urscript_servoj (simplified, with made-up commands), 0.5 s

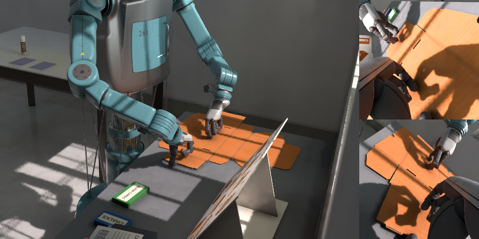R joints 43 40 -52 68 100 -65 -86, 464 -229 4, 1 11 -99, 3 99 11, 29, tips 16 16 108, 16 75 108, 6 43 74. L joints 35 15 -52 84 46 -59 -40, 445 7 -1, 13 5 -99, -17 98 3, 25, tips 16 -19 107, 17 -72 106, 6 -44 75. Torso joints 342. Base. Camera 1202 -1305 763, -52 74 -42, 80 59 5
right: servoj([0.7423, 0.6972, -0.8999, 1.1792, 1.7460, -1.1307, -1.4984])
right: rq_move(179)
right: set_thumb([0.016, 0.016, 0.108])
right: set_index([0.016, 0.075, 0.108])
right: set_middle([0.006, 0.043, 0.074])
left: servoj([0.6061, 0.2609, -0.9040, 1.4733, 0.8104, -1.0304, -0.6937])
left: rq_move(190)
left: set_thumb([0.016, -0.019, 0.107])
left: set_index([0.017, -0.072, 0.106])
left: set_middle([0.006, -0.044, 0.075])
set_torso([0.342])
set_base([0.000, 0.000, 0.0000])

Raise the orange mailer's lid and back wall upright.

right: servoj([0.7362, 0.7188, -0.8686, 1.2370, 1.7908, -1.1513, -1.4736])
right: rq_move(193)
right: set_thumb([0.018, 0.021, 0.105])
right: set_index([0.017, 0.075, 0.108])
left: servoj([0.6040, 0.2558, -0.9122, 1.4476, 0.8003, -1.0285, -0.6974])
left: rq_move(171)
left: set_thumb([0.016, -0.019, 0.106])
left: set_index([0.014, -0.086, 0.112])
set_base([0.000, 0.000, 0.0002])
